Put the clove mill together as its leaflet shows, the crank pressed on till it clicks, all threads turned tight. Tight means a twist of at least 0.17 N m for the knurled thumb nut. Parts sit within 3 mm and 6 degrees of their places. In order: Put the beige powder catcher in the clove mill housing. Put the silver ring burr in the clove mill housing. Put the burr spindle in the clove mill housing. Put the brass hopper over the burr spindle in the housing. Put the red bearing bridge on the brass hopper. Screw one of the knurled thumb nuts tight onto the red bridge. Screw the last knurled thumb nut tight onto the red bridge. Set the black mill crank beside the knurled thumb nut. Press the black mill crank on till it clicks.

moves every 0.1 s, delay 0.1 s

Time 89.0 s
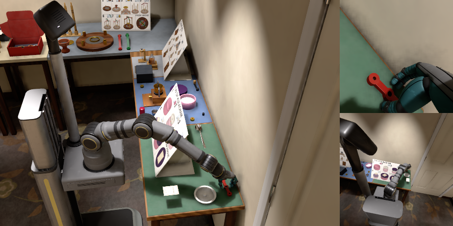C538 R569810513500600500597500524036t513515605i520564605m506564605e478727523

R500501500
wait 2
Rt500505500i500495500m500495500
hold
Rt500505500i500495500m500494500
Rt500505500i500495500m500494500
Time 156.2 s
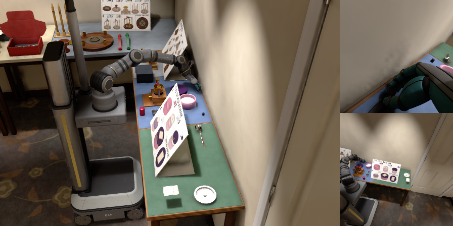C538 R549810717534593517544501410020t513524606i520556606m505556606e452744699

Rt500510499
Rt500511499
Rt500509497i499496499m500497499
Rt501516494i499493498m500494497
Rt502522491i499489497m500490496
Rt502521491i499489497m500490496
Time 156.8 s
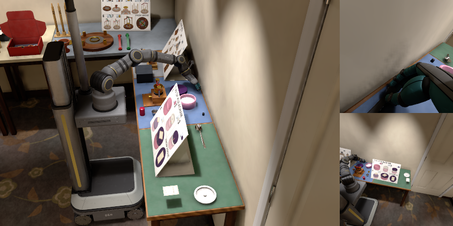C538 R549810717534593517544501410012t513530605i520556605m505555605e452744699

R500500498i498489497
R498490496
R496478494500499500500
R494472492500494499500
R492473490500489499500
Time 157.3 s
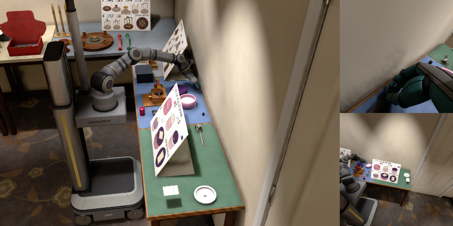C538 R548804715534592518546500411011t513531605i520555605m506555605e449738699

R490478489500483500500
R490479489500479500500
R490480489500477500500
R489480489499477500500
R488480490500477501500
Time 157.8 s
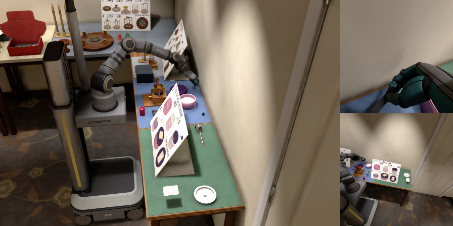C538 R544796712528592526568500427011t512531605i520555605m506555605e443723698

R488480489500477501500
R489480489500476501500
R489481489500476500500
R488481490500476500500
R487481490501477500500
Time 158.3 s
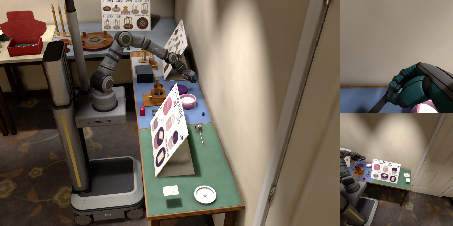C538 R538787708517593534590500456011t512531605i520555605m506555605e440707685

R487481490501477501500
R487481490501477501500
R487481491500476501500t503519492
R486481492500476500500
R486482492501476500500
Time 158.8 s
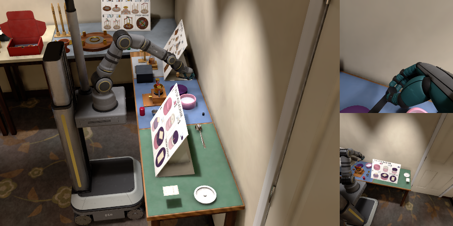C538 R532780704503593537600500491011t512531605i520555605m506555605e442697663

R485482492501476500500
R485482492501476501500
R484483492501476501500
R484484492501476501500
R484484493501476501500
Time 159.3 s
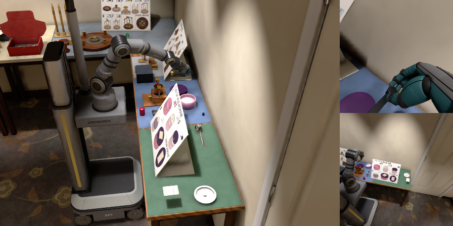C538 R523772700489593535595499531011t513531605i520555605m506555605e442696640

R483485493501476501500
R482485493501476502500
R482486493501476502500
R482486494501477502500
R481488494501477501500
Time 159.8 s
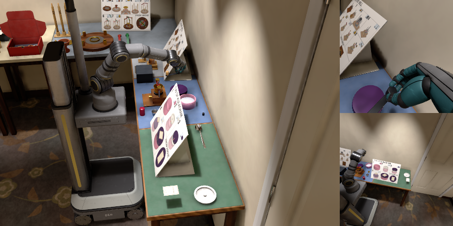C538 R516766697478593529580500560011t513531605i520555605m506555605e442698631

R481488494501477501500
R480489494501476501500
R480489494501476501500
R479491494500476501500e507510488
R478492495500476501500t504519492
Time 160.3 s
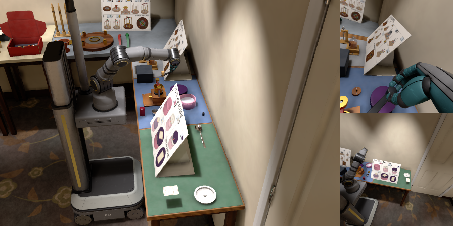C538 R506761695469593520553499585011t513531605i520555605m506555605e443701625

R478493495500476501500
R478494496500476501500
R477496496500476501500
R477499496500476501500
R477503496500477501500
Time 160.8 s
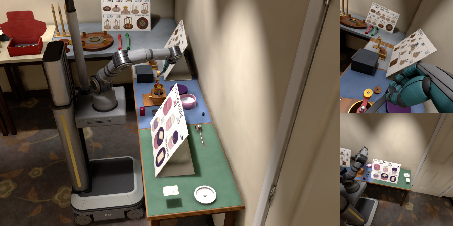C538 R495759693463593506515500599011t514531605i520555606m506554605e446705622

R479507496500477501500
R482512496500477500500
R486516497500476500500t502519493
R492520498499477500500
R497522499499478501500
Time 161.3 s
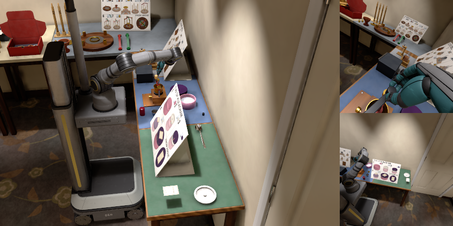C538 R488763691463593494483500598011t514531605i520555606m506554605e450708621

R500524499500483500500
R502523499500489500500
R501516499
R501508500500498500500
hold
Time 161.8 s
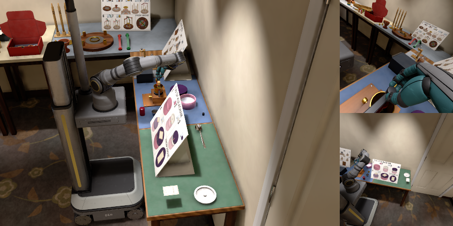C538 R488773690465592486463500593011t514531605i520555606m506554605e458715624

hold
Rt501519492i498489496
R500499499500499499500
R500501500499496498500
R500502500499494497500
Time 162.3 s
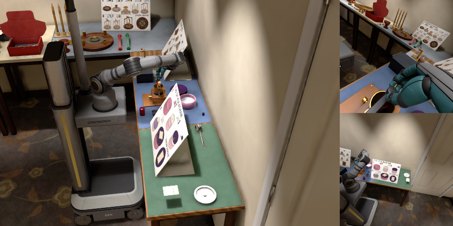C538 R488773690466593485461500592011t513531605i520554605m506554605e458715624

R500505501499495498500
R500506500500497499500
R500507500
R500506500
R500506500
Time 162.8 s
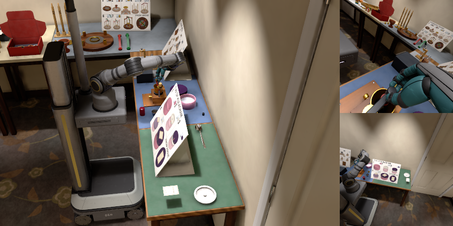C538 R488776691468593483457502590011t513531605i520554605m506554605e459716625

R500506499
R500504499
hold
hold
R501501500500501500500t501510497i499495499m499496499
R501501500500502500500t500501500i500499500m500499500
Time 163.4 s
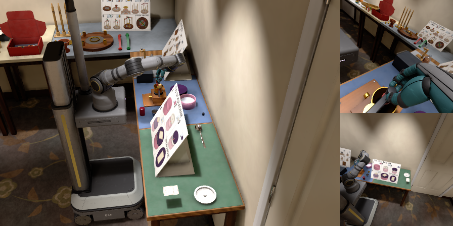C538 R488777690468593483457502590011t513531605i520555605m506554605e460716625

R501501500500501500500t500499500i500501500m500501500
Rt500498500i500501500m500502500
R500501499500499500500t500498500i500502500m500502500
R500500499t499497500i500503500m500503500
R500494499t499489500i500506500m500505500
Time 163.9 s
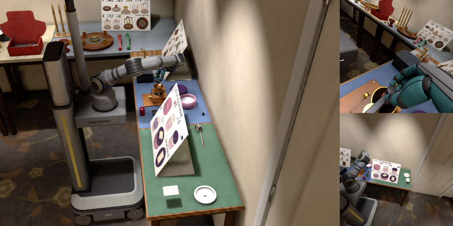C538 R488777690468593483457502590016t514529605i520558606m505556605e460716625

R500488500t499488499i500504500m500503500
R499485502t499492499i500501500m500501500
R498488505t500499500i500498500m500499500
R494493511i500497500
R491498516
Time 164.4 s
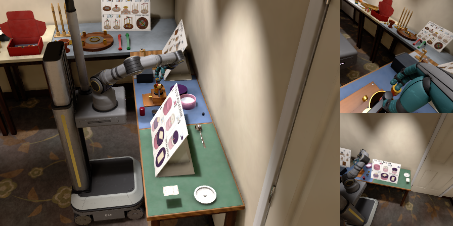C538 R487773692469593483457502590028t513519605i520560606m505559605e459714626

R492503513t500501500
R496507507
R499508501
R500508500
R500508499
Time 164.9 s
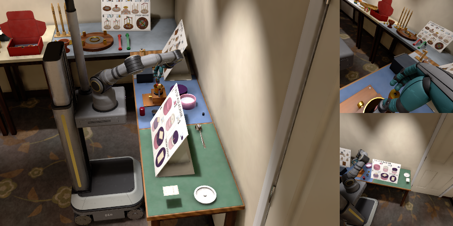C538 R485775696468593483457502590026t514520605i520559606m505559605e459714627

R500510499
R500511499
R499511499t497499500
R499510498
Rt495499501
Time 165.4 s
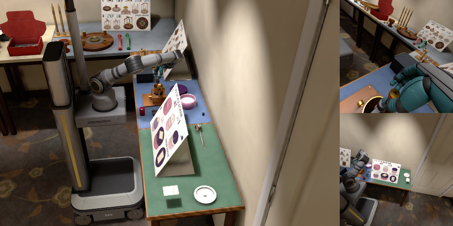C538 R485775696469593482457503590026t515520604i520559606m505559605e460714628

R499506498
R499501498t494499501
R499496499501500501500
R500491499t494499500
R500491499t496499500
Rt501500500
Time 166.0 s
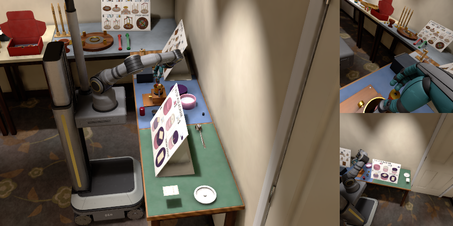C538 R485774696469593482457503590026t510520605i520559606m505559605e459714628

Rt503500500
Rt503500500
Rt502500500
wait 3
R501500500
hold
hold
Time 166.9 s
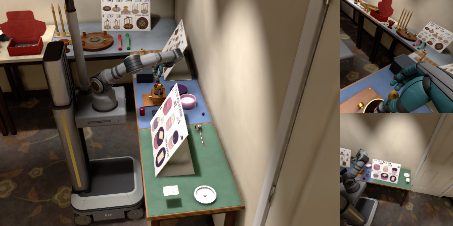C538 R485773696468593483457502590026t512520605i520559606m505559605e459714628

hold
R500490499500500499500t500498500i500502500m500502500
R501479496501502497500t500492500i500508500m500508500e491493494
R500468488504504493500t500489500i500511500m500511500
R499465479506507490500
R496466469507509487500
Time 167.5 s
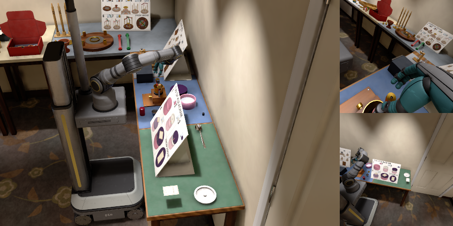C538 R485765693473595486460502592043t512512605i520568606m505568605e452709623

R494471463506510486500
R491478459506510485500
R489485459505509486500
R490492464504507488500
R492496471503505491500
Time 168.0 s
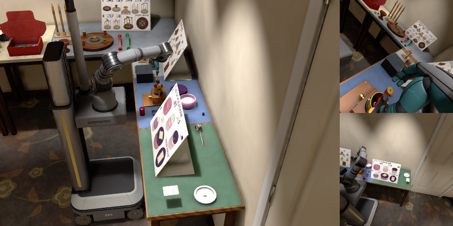C538 R483755679492600497473500596049t512509605i520570606m505570605e432702613

R496498483501503495500
R498499492
hold
hold
hold
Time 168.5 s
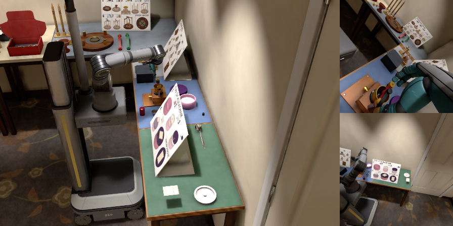C538 R481754672501600500478501597049t512509605i520570606m505570605e422703608

hold
hold
hold
hold
hold
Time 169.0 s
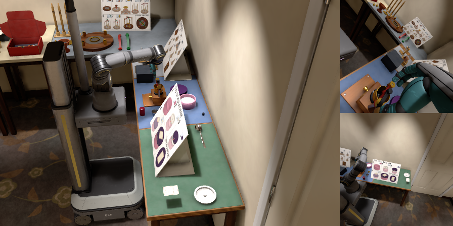C538 R481754672500600500478501597049t512509605i520570606m505570605e422703608

hold
hold
hold
hold
hold
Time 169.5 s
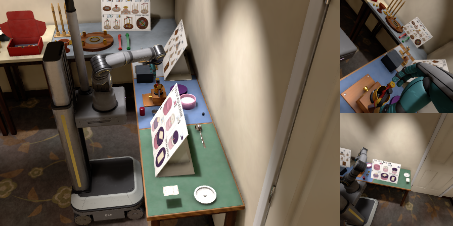C538 R481754672500600500478501597049t512509605i520570606m505570605e422703608

done
